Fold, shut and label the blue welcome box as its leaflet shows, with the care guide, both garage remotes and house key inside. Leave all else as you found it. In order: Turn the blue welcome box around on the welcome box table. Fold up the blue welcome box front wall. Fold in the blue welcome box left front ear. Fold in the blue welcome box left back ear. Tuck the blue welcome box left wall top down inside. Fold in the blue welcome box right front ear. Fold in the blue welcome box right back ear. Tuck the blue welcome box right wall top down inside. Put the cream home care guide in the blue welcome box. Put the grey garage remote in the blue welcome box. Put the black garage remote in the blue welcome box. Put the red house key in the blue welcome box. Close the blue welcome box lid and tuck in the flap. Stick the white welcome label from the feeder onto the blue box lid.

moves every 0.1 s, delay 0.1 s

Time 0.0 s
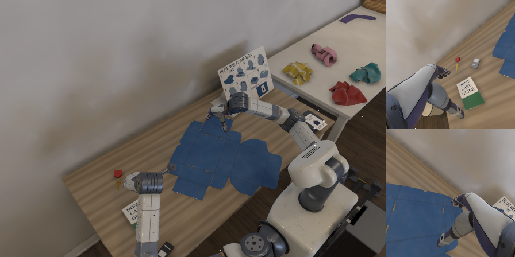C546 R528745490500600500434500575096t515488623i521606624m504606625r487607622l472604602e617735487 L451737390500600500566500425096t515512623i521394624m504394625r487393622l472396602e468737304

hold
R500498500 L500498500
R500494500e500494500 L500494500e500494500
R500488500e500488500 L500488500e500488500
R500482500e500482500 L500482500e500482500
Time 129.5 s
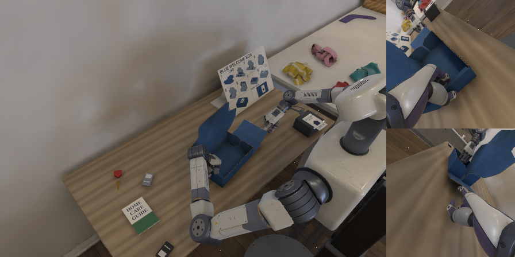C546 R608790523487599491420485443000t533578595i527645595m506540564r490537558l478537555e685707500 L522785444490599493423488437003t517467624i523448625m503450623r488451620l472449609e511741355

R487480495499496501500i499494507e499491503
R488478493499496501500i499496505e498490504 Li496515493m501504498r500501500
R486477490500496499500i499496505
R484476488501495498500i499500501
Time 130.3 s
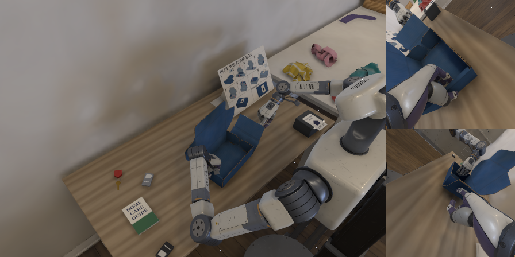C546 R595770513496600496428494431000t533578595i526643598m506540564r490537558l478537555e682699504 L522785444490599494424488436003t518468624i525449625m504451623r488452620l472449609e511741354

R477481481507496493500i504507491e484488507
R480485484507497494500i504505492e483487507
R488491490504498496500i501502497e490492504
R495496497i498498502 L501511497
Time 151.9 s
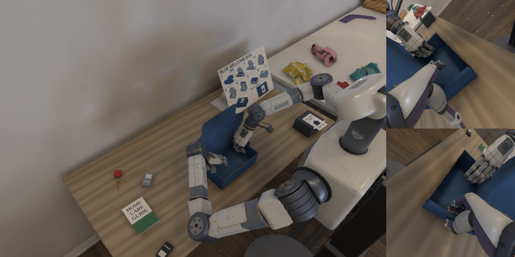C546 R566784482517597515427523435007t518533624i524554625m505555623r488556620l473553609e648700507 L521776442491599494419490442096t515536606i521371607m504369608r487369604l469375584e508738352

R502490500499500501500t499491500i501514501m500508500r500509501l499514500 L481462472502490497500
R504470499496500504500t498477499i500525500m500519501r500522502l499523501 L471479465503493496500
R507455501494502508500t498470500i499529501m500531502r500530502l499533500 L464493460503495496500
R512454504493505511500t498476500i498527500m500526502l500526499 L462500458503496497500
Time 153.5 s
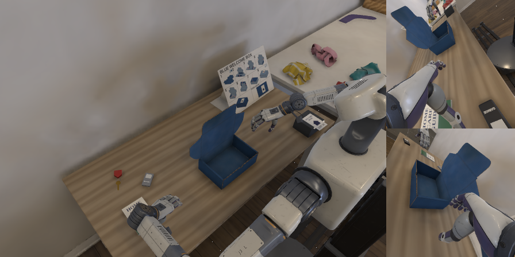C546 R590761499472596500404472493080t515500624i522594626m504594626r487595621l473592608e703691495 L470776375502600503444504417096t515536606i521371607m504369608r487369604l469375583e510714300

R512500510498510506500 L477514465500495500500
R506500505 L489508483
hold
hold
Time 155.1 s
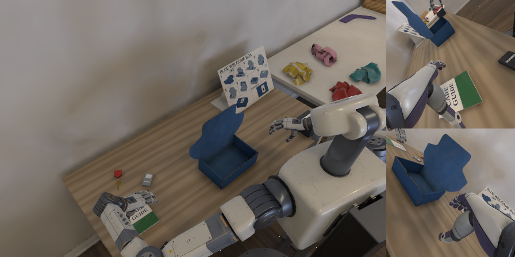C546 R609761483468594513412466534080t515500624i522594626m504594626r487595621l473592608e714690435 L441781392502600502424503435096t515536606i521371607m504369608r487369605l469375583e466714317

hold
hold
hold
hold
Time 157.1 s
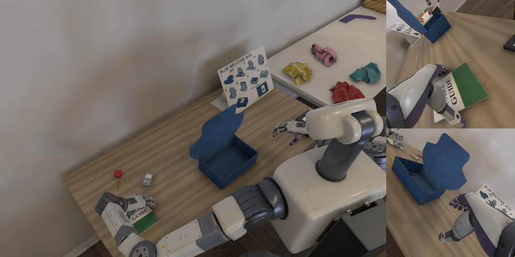C546 R611761480468594514413466536080t515500624i522594626m504594626r487595621l473592608e714690432 L441792394502600501423502437096t516526615i521385619m504387622r488387618l472387596e466720321

Lt500496503i500505503m500505503r500504502l500504503
Lt500496503i500507504m500505502r500504502l500504503
Lt500496502i500507503m500506501r500504502l500507505
Lt500496502m500506501r500503501
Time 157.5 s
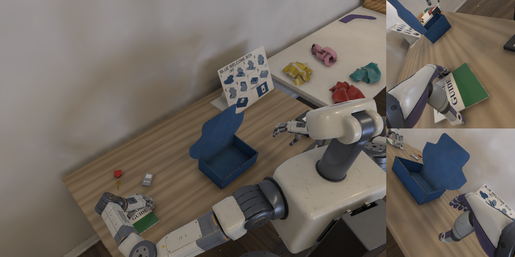C546 R611761480468594514413466536080t515500624i522594626m504594626r487595621l473592608e714690432 L441791394502600502423503437096t515521618i521392623m504392625r488393621l472392600e466720321

Lt500495503i500504502r500506500l500505503
Lt500495503i500499500m500505501
Lt500495503m500506501r500505500
Lt500498501r500501500
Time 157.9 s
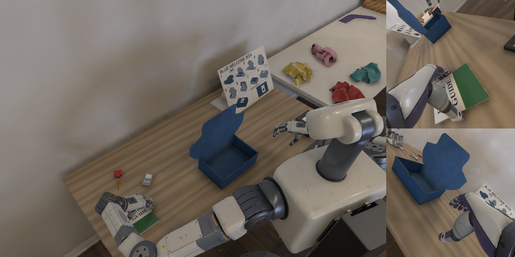C546 R611761480468594514413466536080t515500624i522594626m504594626r487595621l473592608e714690432 L441791394502600502423503437096t515516621i521395624m504395625r488398621l472398604e466720321

Lt500499500l500497498
Lm500505500
Ll500497498
Lt500493502i500503501m500501500r500502501l500497498
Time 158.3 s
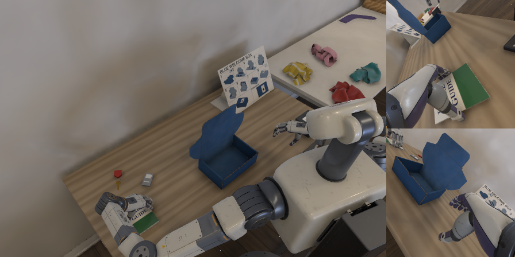C546 R611761480468594514413466536080t515500624i522594626m504594626r487595621l473592608e714690432 L441791394502600502422503437096t515516621i521395625m504398625r488398621l472396602e466720321

Lt500483504i500508502m500503501r500503501
Lt500474505i500513503m500507501r500505501
Lt500472505i500513503m500509501
Lt501469505i500515503m500513500
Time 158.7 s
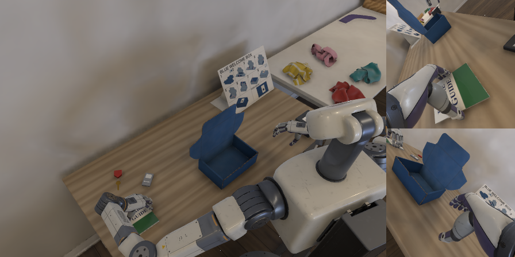C546 R611761480468594514413466536080t515500624i522594626m504594626r487595621l473592608e714690433 L441791394502600502423503437096t515514622i521398625m504398625r488398621l472394601e466720321

Lt501467506i500516502
Li500516502m500511500
L499500499i500515502
L500486500
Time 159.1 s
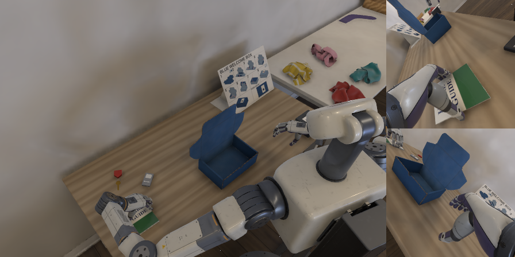C546 R612761480468594514413465536080t515500624i522594626m504594626r487595621l473592608e714690432 L441791394502600501423502437096t515515622i521399626m504400625r488399622l472393601e466720321

L503470501501498500500
L515465504500489500500i499513501r500503500
L530470509500480500500t500489500i500502498m500503500r500502500e505479467
L541477512500473500500t499521496i500481496m500503500l500502502e512489465
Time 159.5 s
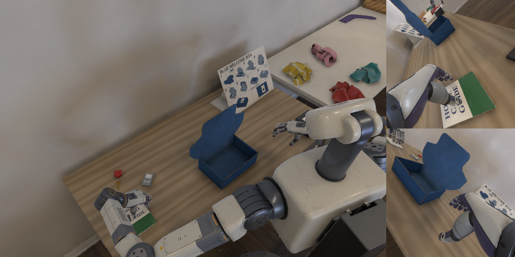C546 R611761480468594514413466536080t515500624i522594626m504594626r487595621l473592608e714690433 L445780395501600501430502429053t516482628i520418629m504410625r488403622l472393601e466711312

L536485511501476500500t499521496i501483496m500505500r500504500l500503502e512495472
L519493506501486499500i500491498m500505500e507497485
Lt500503498i500501499m500505500r500504500l500503502
Lt500496500i500504500m500505500r500504500l500501501
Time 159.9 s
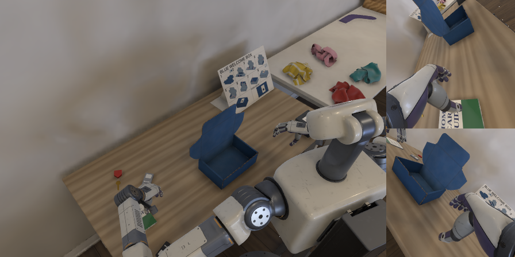C546 R612761480468594514414465536080t515500624i522594626m504594626r487595621l473592608e714690432 L457774399501600502451502413077t515501624i521404626m504415625r488407622l472396602e469709304

Lt500494500i500503500m500505500r500504500l500501501
Lt500494500i500504500m500505500r500504500l500502501
Lt500495500i500504500m500505500r500504500l500503502
L500500500t500495500i500504500m500505500r500504500
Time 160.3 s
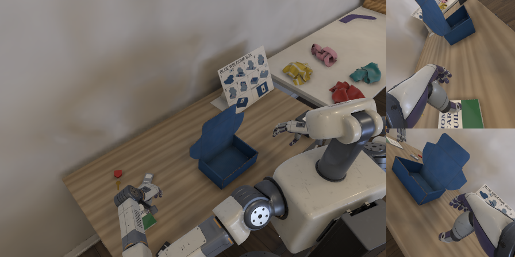C546 R611761480468594514413466536080t515500624i522594626m504594626r487595621l473592608e714690433 L457775399501600502451502413065t515495624i521408626m504421625r488412622l472399604e469710304

Lt500495500i500504500m500505500r500504500l500501500
Lt500495500i500504500m500505500r500505500l501504502
Lt500495500i500504500m500505500r500505500l500505502
Lt500496500i500504500m500505500r500505500l500505502
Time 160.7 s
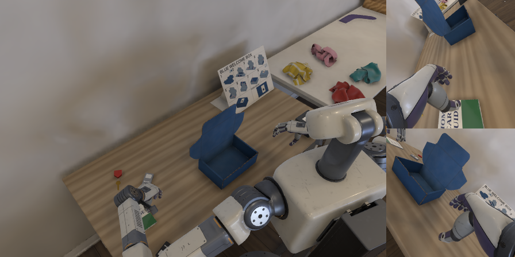C546 R611761480468594514413466536080t515500624i522594626m504594626r487595621l473592608e714690433 L457775399501600502451503413054t515489624i521413626m504428625r488417622l472404606e469710304

Lt500496500i500504500m500505500r500505500
Lt500496500i500504500m500505500r500505500l500508502
Lt500496500i500505500m500505500r500505500l500509501
Lt500496500i500505500m500505500r500506500l500508501
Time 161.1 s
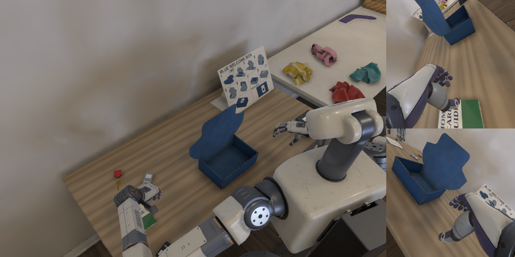C546 R611761480468594514413466536080t515500624i522594626m504594626r487595621l473592608e714690433 L457775399501600502451502413043t515484624i521418626m504434625r488424622l472411609e469710304

Lt500496500i500505500m500505500r500506500l500505500
Lt500496500i500505500m500505500r500506500l500505500
Lt500496500i500506500m500505500r500506500l500505500
Lt500496500i500506500m500505500r500506500l500505500
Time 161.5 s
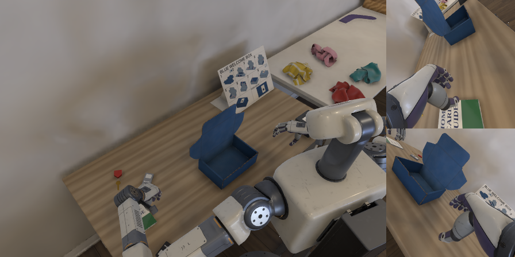C546 R611761480468594514413466536080t515500624i522594626m504594626r487595621l473592608e714690433 L457775399501600502451502413032t515480624i521425626m504440626r488431622l472420609e469710304

Lt500496500i500506500m500506500r500506500l500505500
Lt500496500i500506500m500506500r500506500l500505500
Lt500496500i500506500m500506500r500506500l500505500
Lt500495500i500506500r500506499l500505500
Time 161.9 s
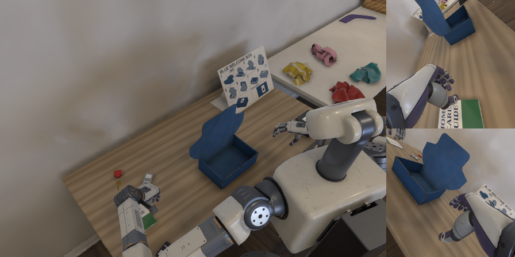C546 R611761480468594514413466536080t515500624i522594626m504594626r487595621l473592608e714690433 L457775399501600502451502413021t515475624i521432626m504447626r488438622l472426609e469710304

Lt500495500i500506500r500506499l500505500
Lt500495500i500506500r500506500l500505500
Lt500495500i500506500l500505500
Lt500495500i500506500r500504500l500505500
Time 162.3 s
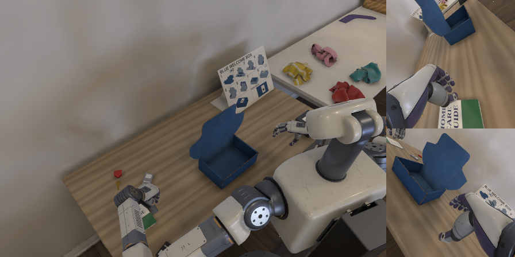C546 R611761480468594514413466536080t515500624i522594626m504594626r487595621l473592608e714690433 L457775399501600502451502413010t515469624i521440626m504450626r488446622l472432609e469710304

Lt500495500i500507500l500505500
L499500500t499500500i500501500m500493500r500495500l500503500
L488506496500507500500t500513500i500488499m500481500r500483500l500490500
L473513490500517500500t500526500i500472500m500468501r500470500l501480501
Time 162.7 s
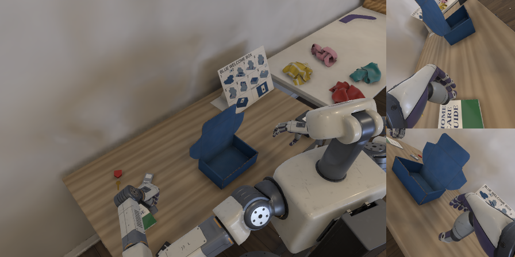C546 R611761480468594514413466536080t515500624i522594626m504594626r487595621l473592608e714690433 L456775399502600502450502413005t515466624i521445626m504446626r488445622l472437609e468710305

L464517488500522500500t500535500i500462500m500467501r500465500l500473499
L462517487500523500500t500533499i500459498m500460498r500464500l499469492
L472513491500518500500t500533493i500466491m500463491r500463492l498469485
L484507495500511501500t500529488i500471485m500470488r500467487l499471480
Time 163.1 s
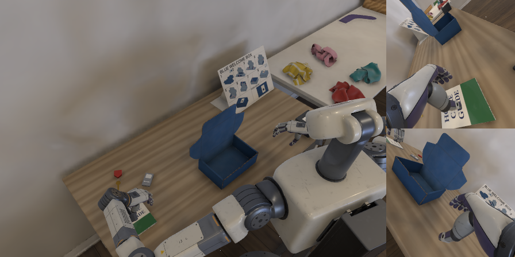C546 R611761480468594514413466536080t515500624i522594626m504594626r487595621l473592608e714690433 L442782394502600502427503432089t515505625i521399625m504402626r488402622l471403606e465715317

L494503497500505501500t499522488i500481488
Lm500489493r500489493
Lt500505496
hold
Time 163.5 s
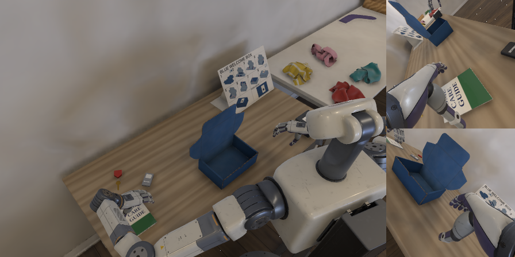C546 R611761480468594514413466536080t515500624i522594626m504594626r487595621l473592608e714690433 L439783393502600502422503438096t514531612i521376612m504377614r488375610l471379588e465716318

Li500500499
hold
hold
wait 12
L500511499t500495503i500503503m500504504r500505504l501503503
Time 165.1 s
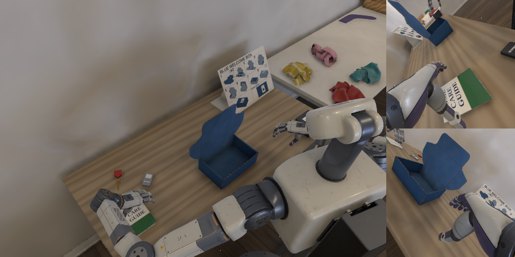C546 R611761480468594514413466536080t515500624i522594626m504594626r487595621l473592608e714690433 L439783393502600502422503437096t515531611i521376611m504375613r488374609l471379588e465716318

L500522499
L500523499i500504504m500505504r500505504l501503503
L499514500i500505504m500506504r500505504l500503503
L500507500t500499501i500506504m500506504r500505504l500503503
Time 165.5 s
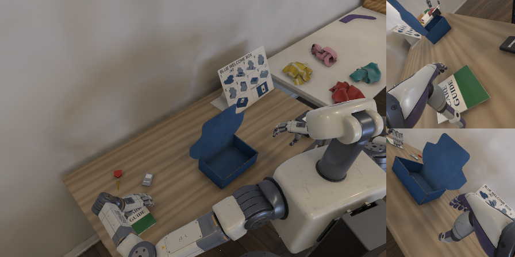C546 R611761480468594514413466536080t515500624i522594626m504594626r487595621l473592608e714690433 L439790393502600502422503437096t515527614i521379614m504379616r488379613l472382591e466720320

L500503500i500507504m500505503r500505504l500503503
Lt500505497i500506504m500505503r500506504l500504503
Li500505503m500505503r500507504l500504503
L500500501i500505503m500505503r500507503l500504504
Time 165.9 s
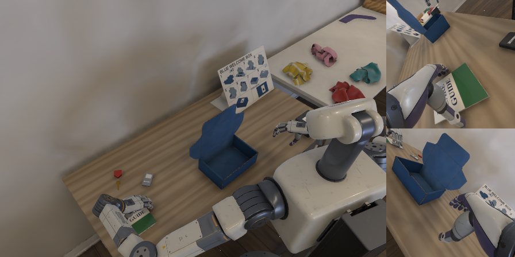C546 R611761480468594514413466536080t515500624i522594626m504594626r487595621l473592608e714690433 L439792392502600502422503437096t515528614i521387620m504386621r488386618l472387596e467721321

Li500505503m500505503r500507502l500506505
Li500505503m500505503r500506501
Li500505503m500505502l500504503
Li500506502m500506501r500507501l501506504
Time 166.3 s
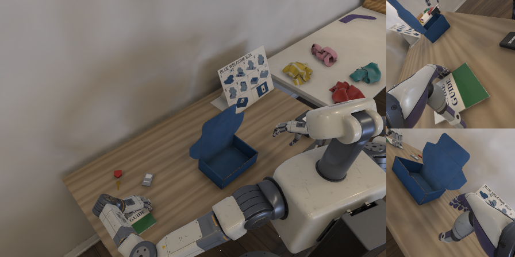C546 R611761480468594514413466536080t515500624i522594626m504594626r487595621l473592608e714690433 L439791393502600502422503437096t515531612i521392623m504392625r488395621l472393601e467721321

Lm500506501
Lm500505500r500506500
Li500507500m500506500r500499500
Ll500502501
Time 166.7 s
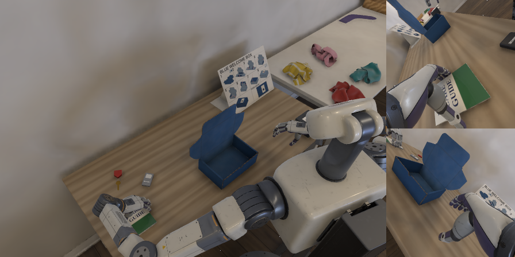C546 R611761480468594514413466536080t515500624i522594626m504594626r487595621l473592608e714690433 L439791393502600502422503437096t515531611i521398625m504396625r488401622l472398604e467721321

Lt500501499m500506500
Li501498500m500506500l499500500
Lm500506501
Lm500506501
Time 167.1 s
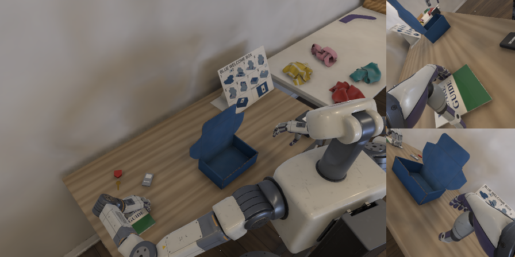C546 R611761480468594514413466536080t515500624i522594626m504594626r487595621l473592608e714690433 L439791393502600502422503437096t515532611i521401625m504401625r488399622l472399604e467721321

Lm500506501l500499500
Lt500501499l500496498
Lm500505500
Lm500505500
Lm500505500
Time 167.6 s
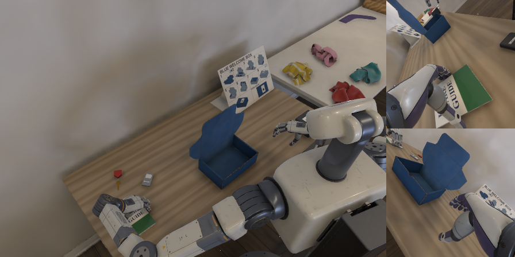C546 R611761480468594514413466536080t515500624i522594626m504594626r487595621l473592608e714690433 L439791393502600502422503437096t515533610i521401625m504405625r488399622l472395602e467721321

Lt500497502i500504501m500501500
Lt500490506i499509501m500504500r500502500l500501501
Lt500483509i499513501m500506500r500503500
Lt501483509i499512501m500507500r500503501
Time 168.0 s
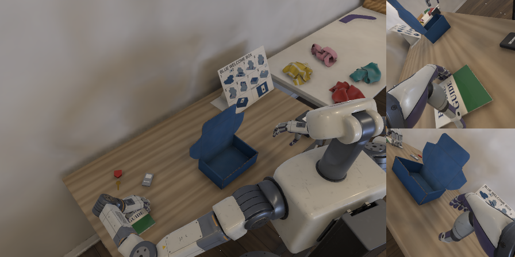C546 R611761480468594514413466536080t515500624i522594626m504594626r487595621l473592608e714690433 L439791393502600502422503437096t515525615i521408626m504407625r488400622l472396603e467721321

Lt501487506r500503501
Lt500491505
Li500508501r500501500
Lt500492504
hold
Lr500501500
hold
L500503499501500498500
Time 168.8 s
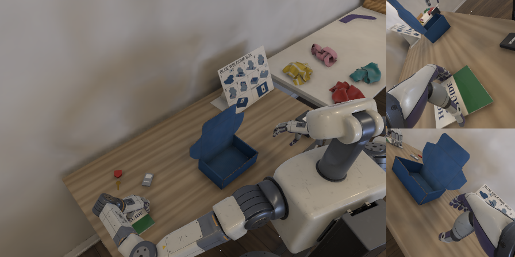C546 R611761480468594514413465536080t515500624i522594626m504594626r487595621l473592608e714690433 L439791393502600502422502437096t515522616i521409626m504408625r488403622l472396603e467721321

L499503499502500497500
L499504499503500497500t500493503i500507500
L499504499503500497500t500493504
L499505499503500496500i500506500
